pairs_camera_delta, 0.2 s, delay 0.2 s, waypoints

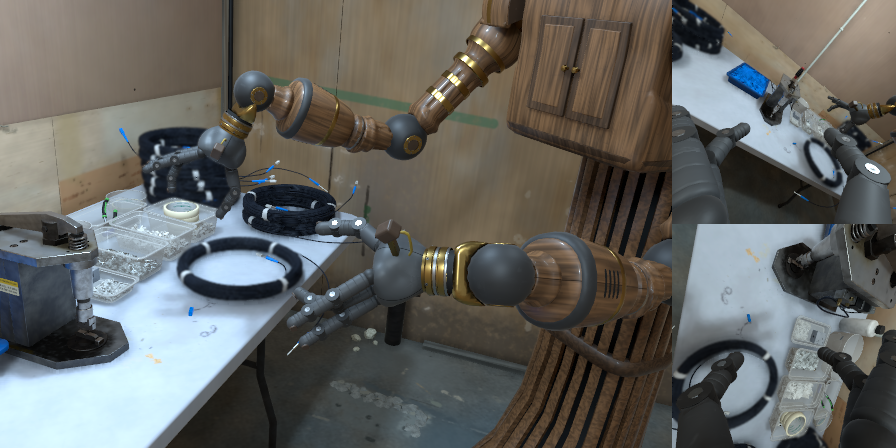R -273 -53 1134, -52 84 19, -85 -47 -24, 86, tips 0 -57 145, 23 103 129, 0 47 146, -23 103 129. L -26 51 760, -93 -4 36, 25 -78 58, 87, tips 0 57 145, 23 -102 130, 0 -47 147, -23 -102 130. Camera 1381, 7 -93 -36

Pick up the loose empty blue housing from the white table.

R: position x=-11 y=+6 z=-14 rotation rx=+0.4 ry=+0.0 rz=+0.2 grip=-32 thumb thumb_x=+0 thumb_y=+14 thumb_z=-3 index index_x=+0 index_y=-1 index_z=+0 middle middle_x=+0 middle_y=-20 middle_z=-15 ring ring_x=+0 ring_y=-1 ring_z=+0 | L: position x=-39 y=-53 z=+61 rotation rx=+10.8 ry=+11.1 rz=-2.9 grip=-30 thumb thumb_x=+0 thumb_y=-14 thumb_z=-1 index index_x=+0 index_y=-1 index_z=-1 middle middle_x=+0 middle_y=+19 middle_z=+0 ring ring_x=+0 ring_y=-1 ring_z=-1
